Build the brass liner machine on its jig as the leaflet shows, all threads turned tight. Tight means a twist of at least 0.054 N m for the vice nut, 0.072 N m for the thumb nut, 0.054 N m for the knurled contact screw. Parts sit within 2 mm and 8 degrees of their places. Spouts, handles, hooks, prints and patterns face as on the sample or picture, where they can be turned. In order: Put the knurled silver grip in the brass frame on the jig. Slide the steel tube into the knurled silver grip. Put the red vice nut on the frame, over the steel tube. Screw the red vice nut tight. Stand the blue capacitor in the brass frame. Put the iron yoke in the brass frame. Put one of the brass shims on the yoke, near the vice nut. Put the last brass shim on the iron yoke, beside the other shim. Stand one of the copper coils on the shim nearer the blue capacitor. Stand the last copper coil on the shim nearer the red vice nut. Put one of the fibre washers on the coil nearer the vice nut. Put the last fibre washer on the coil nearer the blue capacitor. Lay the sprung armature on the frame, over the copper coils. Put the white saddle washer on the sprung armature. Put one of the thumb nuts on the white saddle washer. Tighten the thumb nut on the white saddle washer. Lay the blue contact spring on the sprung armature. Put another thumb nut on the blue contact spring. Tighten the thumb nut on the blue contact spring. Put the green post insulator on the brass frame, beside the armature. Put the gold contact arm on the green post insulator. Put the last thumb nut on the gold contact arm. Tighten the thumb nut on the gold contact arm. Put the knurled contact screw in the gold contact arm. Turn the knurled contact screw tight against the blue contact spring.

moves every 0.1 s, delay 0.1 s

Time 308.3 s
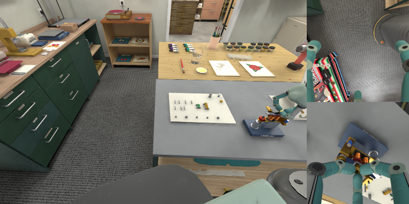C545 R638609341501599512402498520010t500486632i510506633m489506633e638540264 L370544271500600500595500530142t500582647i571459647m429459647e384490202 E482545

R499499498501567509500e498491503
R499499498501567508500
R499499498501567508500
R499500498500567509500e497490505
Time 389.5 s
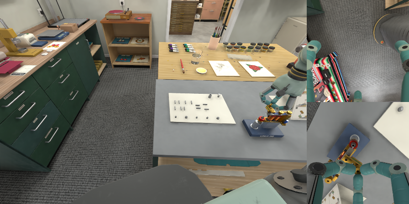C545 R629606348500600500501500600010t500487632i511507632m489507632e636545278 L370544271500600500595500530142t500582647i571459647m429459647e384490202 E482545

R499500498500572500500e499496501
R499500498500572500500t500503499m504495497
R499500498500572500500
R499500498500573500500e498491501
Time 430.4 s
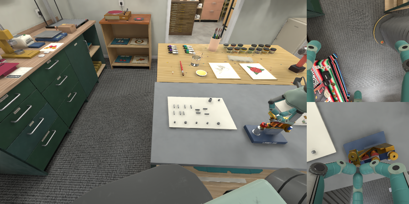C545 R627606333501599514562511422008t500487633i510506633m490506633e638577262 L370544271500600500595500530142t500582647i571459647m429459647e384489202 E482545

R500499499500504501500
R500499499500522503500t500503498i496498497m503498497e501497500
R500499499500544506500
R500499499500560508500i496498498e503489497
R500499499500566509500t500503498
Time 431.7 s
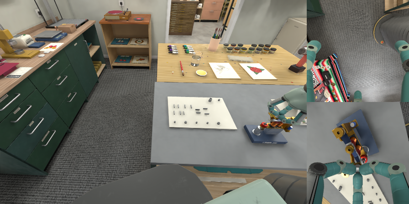C545 R627605333500599514409506460008t500488633i510506633m490506633e640566258 L370544271500600500595500530142t500582647i571459647m429459647e384489202 E482545

R500499499500567509500e501492498
R500499499500567509500
R500500498501567510500e501491497
R499500498501567510500
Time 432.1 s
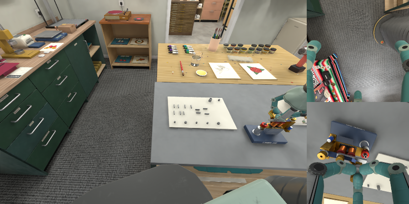C545 R627606333501599514412494547008t500488632i510506633m490506633e640562257 L370544271500600500595500530142t500582647i571459647m429459647e384489202 E482545

R499500498501567509500e501491497
R499499499500567509500
R499499499500567509500e500494501
R499500499500567510500
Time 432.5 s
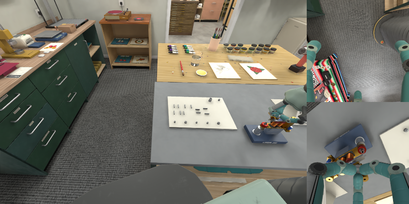C545 R627605333501599514474487596008t500488632i510506633m490507633e640558257 L370544271500600500595500530142t500582647i571459647m429459647e384489202 E482545

R500500499501567510500
R500500499501568510500e500491499
R500500499501568509500
R500500499500567509500e500494499
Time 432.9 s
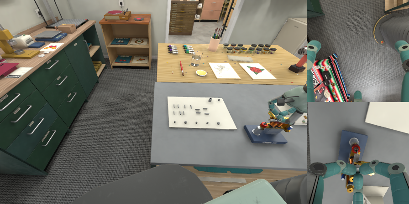C545 R627606333500599514543487589008t500488632i510506633m490507632e641556256 L370544271500600500595500530142t500582647i571459647m429459647e384489202 E482545

R500500499500567509500
R500499499500563509500t500503499i495498497m505495497
R499499499500545507500
hold
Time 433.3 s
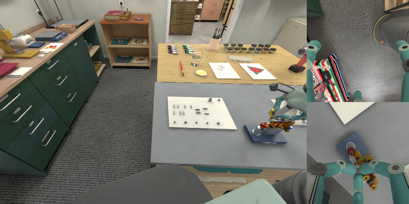C545 R627606333501599514595495531008t500488632i510506633m490506632e641553256 L370544271500600500595500530142t500582647i571459647m429459647e384489202 E482545

R499500499501507501500
hold
hold
hold
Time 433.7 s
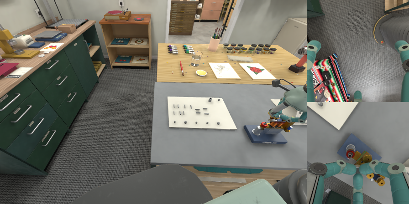C545 R627606333501599514599498510008t500488633i510506634m490506632e640552256 L370544271500600500595500530142t500582647i571459647m429459647e384489203 E482545

R500499499500500500500
hold
hold
hold
R500499499500500500500
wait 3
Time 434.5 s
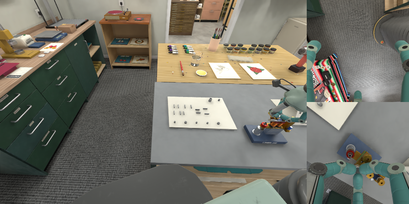C545 R627606333501599514599498510008t500488633i510506634m490506632e641552256 L370544271500600500595500530142t500582647i571459647m429459647e384489202 E482545

Rm504495497
Rt500502499i498499499m502498499
Rt500499500i501500500m500501500
Rt500498500i502501500m499501500
Rt500497500i503502500m497502500
Rt500497500i504503500
hold
Ri501501499
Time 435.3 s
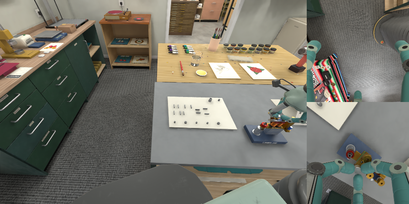C545 R627606333501599514599498510015t500484633i514508634m487508632e640552256 L370544271500600500595500530142t500582647i571459647m429459647e384489202 E482545

Ri500500499
R499497498
R499496498500499500500
R499495499500485498500
R499496499500464495500
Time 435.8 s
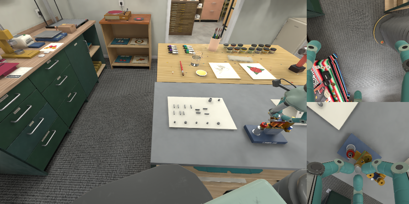C545 R627605333501599514599498513015t500484633i514508633m487508632e640552256 L370544271500600500595500530142t500582647i571459647m429459647e384489202 E482545

R499497499500444492500e501509502
R499499498500435491500
R500499499500433491500
R500499499500433491500e499509502
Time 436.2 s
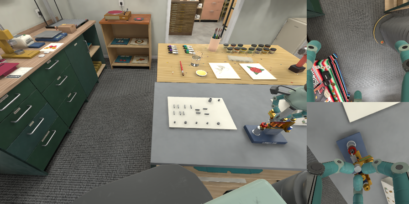C545 R626605333500599514566489574015t500484633i514508633m487508632e641554256 L370544271500600500595500530142t500582647i571459647m429459647e384489202 E482545

R500499499500433490500
R499498499500433490500e499512503
R499498498500433490500
R499498498499433491500e499511503
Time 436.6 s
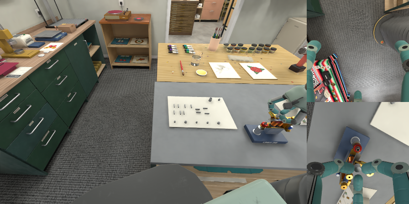C545 R627604333501599514502486599015t500484633i514508633m487508632e641556256 L370543271500600500595500530142t500582647i571459647m429459647e384489202 E482545

R500499498499433491500
R500499499500433490500e499511503
R500499499500433490500
R500499499500433490500e499512503
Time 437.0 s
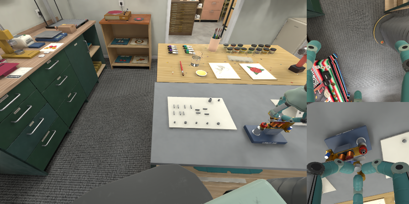C545 R627605333501599514429491570015t500484633i514508633m487508632e640560257 L370544271500600500595500530142t500582647i571459647m429459647e384489202 E482545

R500498499500433491500
R500498499500432491500e499511503
R500498499500433491500
R500499498500433490500e498511505
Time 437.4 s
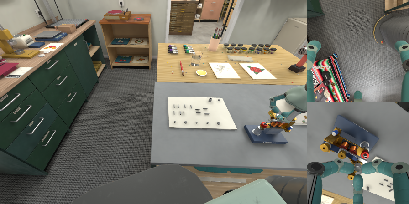C545 R627605333500599514400501497015t500484633i514508633m487508632e640563258 L370544271500600500595500530142t500582647i571459647m429459647e384489202 E482545

R500499499500433490500
R500498499500432490500e498512504
R500499499500433490500
R499499499500433491500e497514506
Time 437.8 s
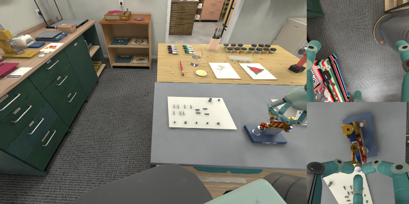C545 R627605333501599514434511426015t500484633i514508633m487508632e640567259 L370544271500600500595500530142t500582647i571459647m429459647e384489202 E482545

R499498499500433491500
R499498499500433491500e497514505
R500498499500433490500
R500499499500433490500e496514508
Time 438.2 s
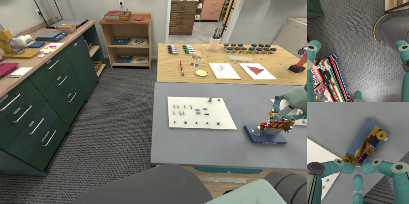C545 R627605333500599514518514403015t500484633i514508633m487508632e638573260 L370544271500600500595500530142t500582647i571459647m429459647e384489202 E482545

R500500499500447492500
R499502499500468496500
R499503498
hold
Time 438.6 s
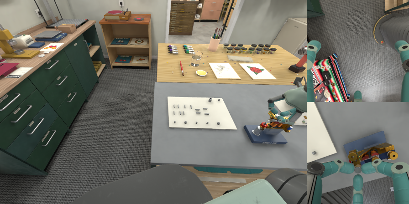C545 R627606333500599514562511422015t500484633i514508633m487508632e638576262 L370544271500600500595500530142t500582647i571459647m429459647e384489202 E482545

hold
hold
Rt500505500i496497500m504497501
hold
Rt500505500i496497500m504497500
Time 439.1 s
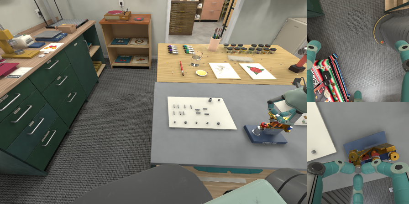C545 R627606333500599514562511422009t500488633i511506633m489506633e638577261 L370544271500600500595500530142t500582647i571459647m429459647e384489202 E482545

Rt500500499i499500500m505497500
R500499499t500502498i497498497m503498497
Rt500504497i494497496m505497496
R500499499500505500500t500504498
R500499499500525503500t500502498i496498497m503499497
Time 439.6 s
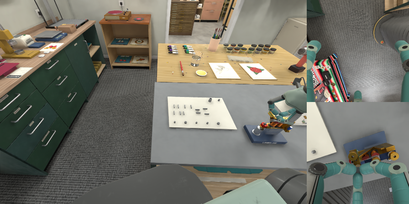C545 R627606333500599514562511422008t500488633i511506633m490506633e638577262 L370544271500600500595500530142t500582647i571459647m429459647e384489202 E482545

R500499499500546506500m503498497e503491496
R501499499500561509500
R500499498501566509500t500503499e503489495
R500499498500567509500t500503498i496498498m504498497
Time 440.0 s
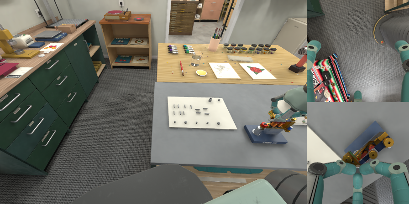C545 R627606333500599514514514402008t500488632i511506632m490506633e638573260 L370544271500600500595500530142t500582647i571459647m429459647e384489202 E482545

R500499498500567509500t500504498m505498497e502490497
R500499498500567509500
R500499498501567509500
R500499498501567509500e502489496
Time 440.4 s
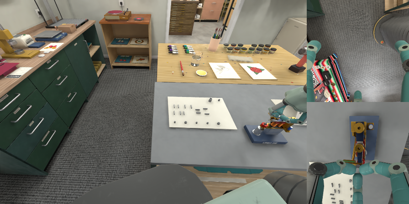C545 R627606332501599514430510429008t500488633i510506632m490506633e640568258 L370544271500600500595500530142t500582647i571459647m429459647e384489202 E482545

R500499498501567510500
R500499498500568510500e501491500
R499500498500568510500
R499500498500567509500i497497498m506497496e501491499
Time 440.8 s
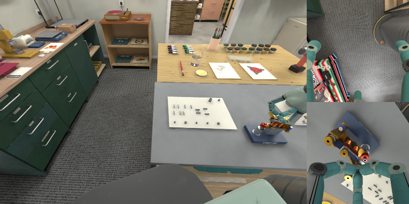C545 R627606333501599514400502491008t500488632i510506632m489506633e640565257 L370544271500600500595500530142t500582647i571459647m429459647e384489202 E482545

R499500498500567509500
R499500498500567509500e501491499
R499500498501567510500
R499500498501567510500e501492497
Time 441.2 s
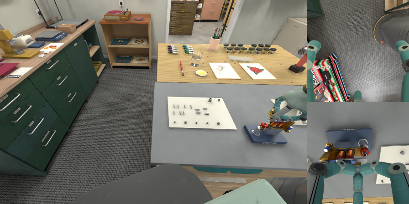C545 R627606333501599514432491573008t500488632i510506633m490507633e640561257 L370544271500600500595500530142t500582647i571459647m429459647e384489202 E482545

R499500498501567510500
R499500498500567510500e500492500
R499500498500567510500
R499500498500567510500t500502499i496497497m505495495e500494501
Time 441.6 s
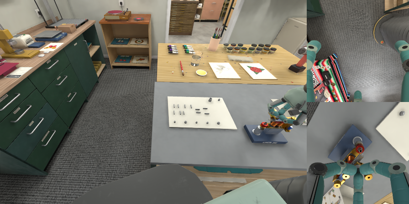C545 R627606333501599514496486599008t500489632i511506633m490507633e640558256 L370544271500600500595500530142t500582647i571459647m429459647e384489202 E482545

R499500498500568509500
R499500499500568509500
R499500499501567509500e500490500
R499500499501567509500i493500496m504493496
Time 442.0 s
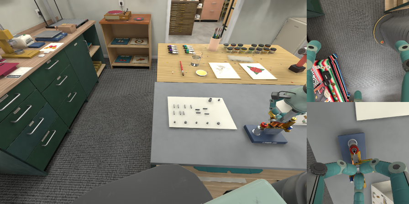C545 R627606333501599513570490571008t500488632i512504633m491508632e641555256 L370544271500600500595500530142t500582647i571459647m429459647e384489202 E482545

R500499499501562509500e500494499
R500499499500543506500
R500499499500522503500
hold
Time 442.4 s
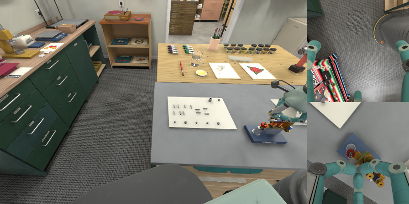C545 R627606333501599513599497512008t500488632i512505633m491506632e641552256 L370544271500600500595500530142t500582647i571459647m429459647e384489203 E482545

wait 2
Rt500502499i495500497m502496498
Rt500501500i499500500m501499500
Rt500499500i501500500m499500500
Rt500497500i502501500m498501500
Rt500496500i503502500m497502500
hold
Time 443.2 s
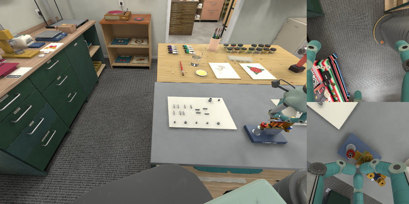C545 R627606333501599513599498511011t500486632i513506633m490507632e641552256 L370544271500600500595500530142t500582647i571459647m429459647e384489202 E482545

Rm497501500
hold
Ri501501500
R500497499
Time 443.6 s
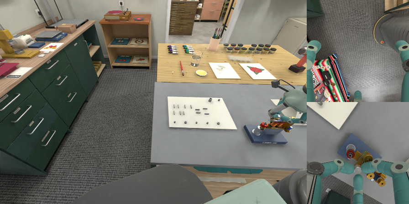C545 R627606333501599513599497511016t500484632i514507633m487508632e640552256 L370544271500600500595500530142t500582647i571459647m429459647e384489202 E482545

R500495499500495500500
R500495499495478498500
R499496500491458497500i499500500e498502520
R499498500489444496500e498504524
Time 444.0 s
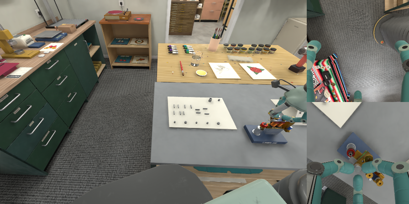C545 R627605333501599511597497524016t500484632i515508633m486508632e640552256 L370544271500600500595500530142t500582647i571459647m429459647e384489202 E482545

R499499501490439497500
R499498500494438498500
R499498499497438499500e500506508
R500498498499438500500
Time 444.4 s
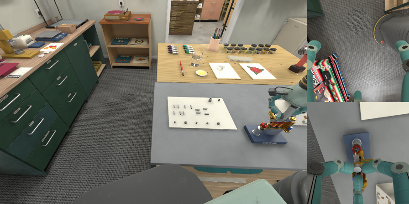C545 R627606333500600500557500582016t500484632i514508633m486508632e640553263 L370544271500600500595500530142t500582647i571459647m429459647e384489202 E482545

R500499498500438500500
R500499498500438500500
R499500498500443500500e500507501 Le499500502
R499502499500461500500
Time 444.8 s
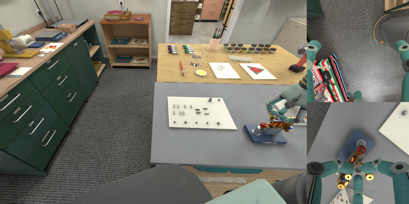C545 R627605332500600500487500599016t500484632i514508633m486508632e640555264 L370544271500600500595500530142t500582647i571459647m429459647e384489202 E482545

R500505499
R500505499500495500500
hold
hold
